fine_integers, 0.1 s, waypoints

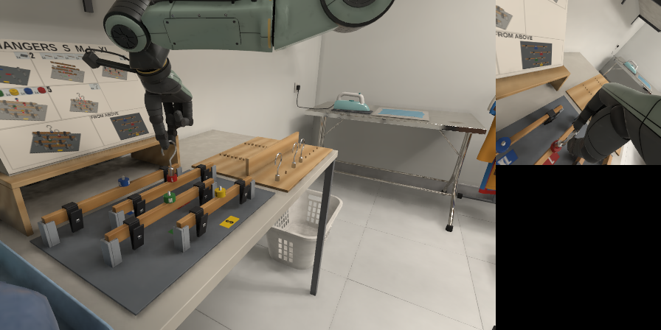R 742 221 172, 1 0 -100, 44 -90 0, 8, tips 18 37 149, 21 75 151, 8 52 89, -13 48 79. Base. Camera 219 607 346, 56 -75 -36, -80 -60 2
74169,22082,17207,30574,7057,77,783,1825,3658,14893,2090,7475,15090,809,5225,8931,-1336,4834,7946,0,0,0

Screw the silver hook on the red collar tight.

74159,22076,17086,30592,7012,-18,0,2643,4157,14794,2041,7247,15014,804,5200,8945,-1335,4833,7923,0,-1,0
